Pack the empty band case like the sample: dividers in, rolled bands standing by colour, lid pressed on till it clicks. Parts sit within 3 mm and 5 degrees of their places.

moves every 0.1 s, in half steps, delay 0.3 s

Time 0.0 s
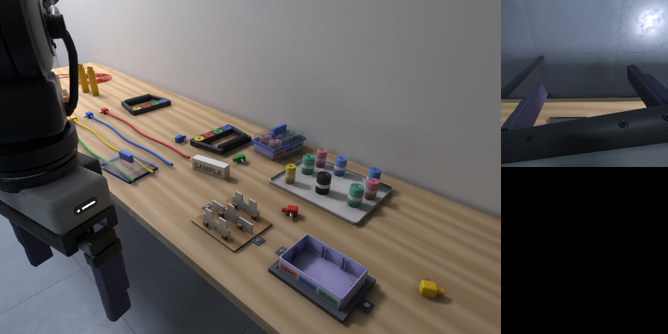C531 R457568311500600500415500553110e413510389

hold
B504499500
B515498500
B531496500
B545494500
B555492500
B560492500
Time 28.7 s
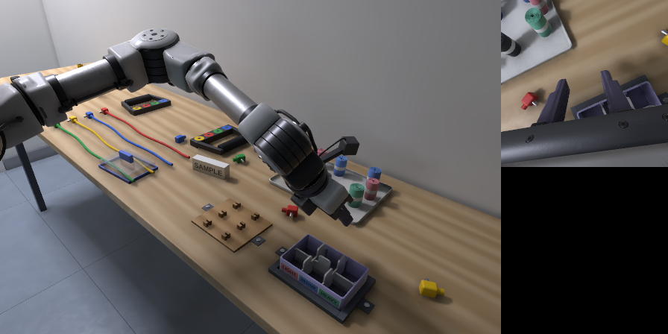C531 R548603388555578529547500412044e452540432

R567504579500532497500
R567504579500532497500
R566504580501532496500
R561504576503530497500
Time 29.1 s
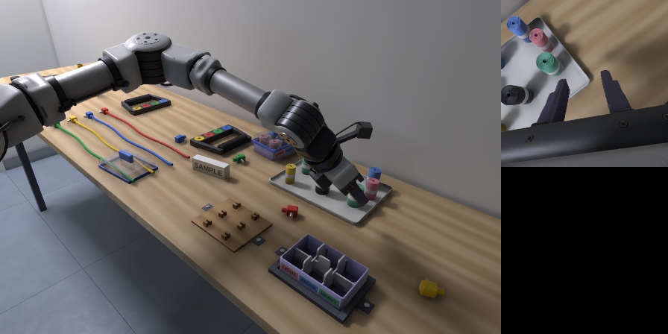C531 R562604405562577516525500403044e447545438

R556502567501526498500
R544502551500520497500
R529502533500514497500
R513500516
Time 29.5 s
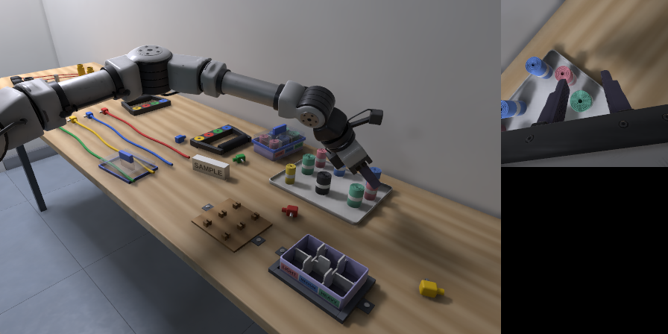C531 R574605421564576503504500400044e449552438

R505500504
hold
hold
hold
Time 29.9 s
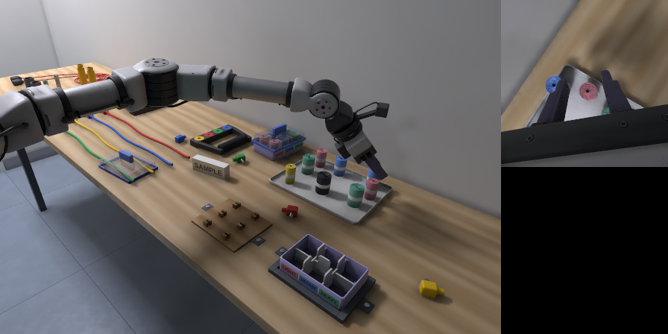C531 R578606425565576498498500400044e450556437

hold
hold
R500498497
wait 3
R497514500
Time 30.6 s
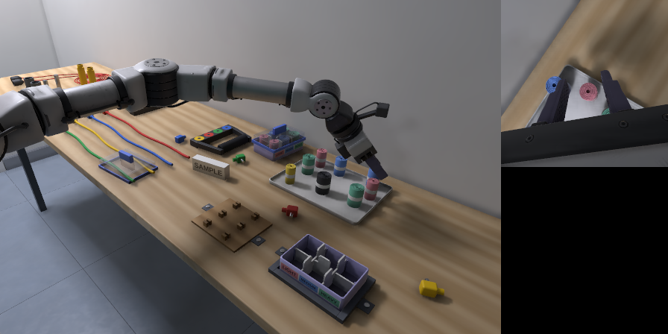C531 R578605425565576499498500400044e450556436

R494528500
R494534500
R497530500500500500460
R499520502500500500460
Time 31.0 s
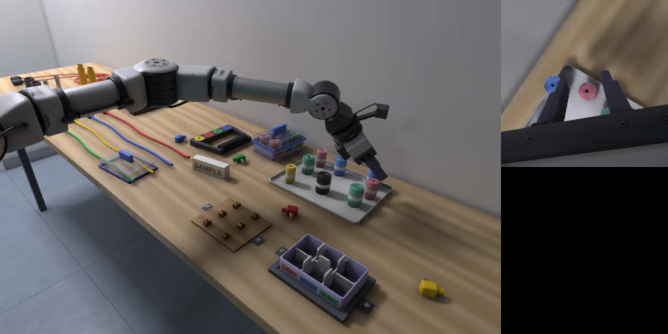C531 R578608425565576499498500400044e450557437

R502510501500500500460
R502502501500500500461
hold
hold
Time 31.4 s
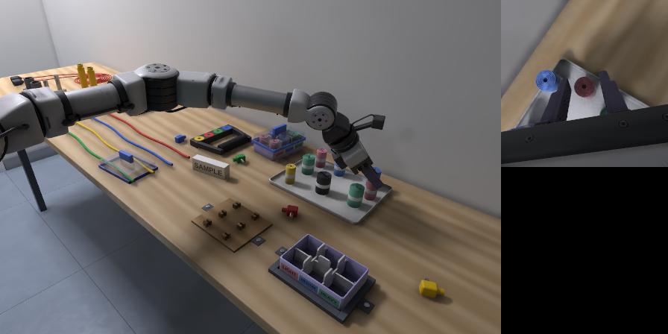C531 R577612425565576499498500400027e450559437

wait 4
R500484500
R500464500
R500436500
R494422495
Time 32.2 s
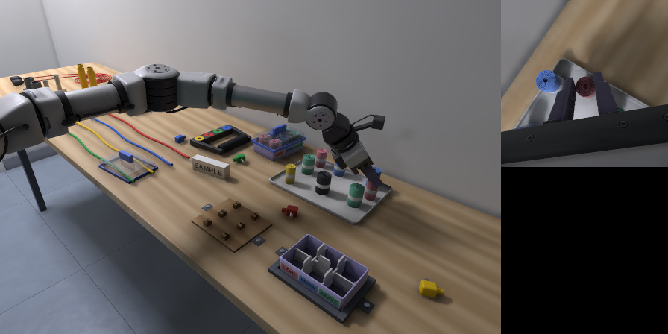C531 R577612425565576498498500400025e450558437

R474430472500502500500
R451454447500506500500
R435482428500508500500
R429498423499508502500
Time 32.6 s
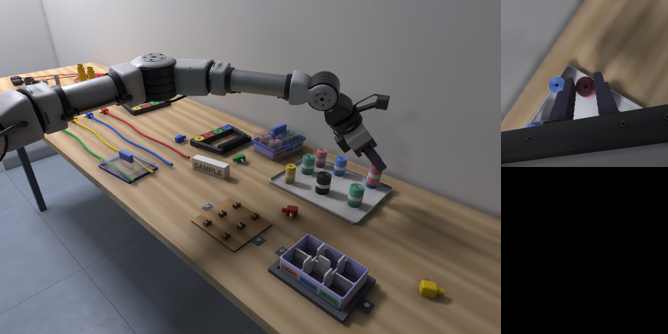C531 R575597423565576498498500400025e448551438

R427506419500508503500
R426506418500506503500
R426506418499506502500
R426506421499508502500
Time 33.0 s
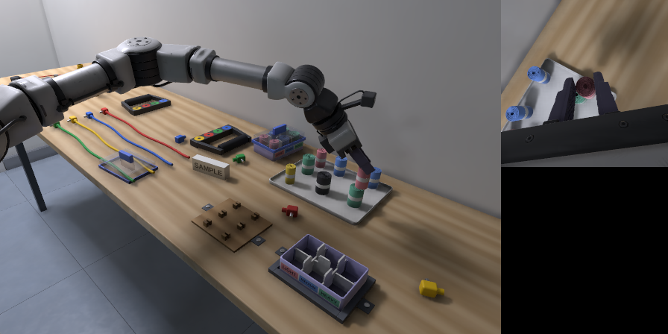C531 R562595408565576495493500400025e440545444

R426506421499508502500e479478509
R426506421500508500500
R426504418500508500500
R427504419499508502500
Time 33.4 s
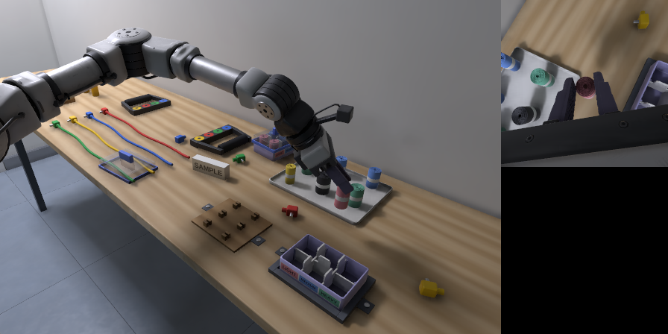C531 R546596391565576492488500401025e435541447

R432504426499506502500
R438504434500506500500
R452504448
R469502465500504500500
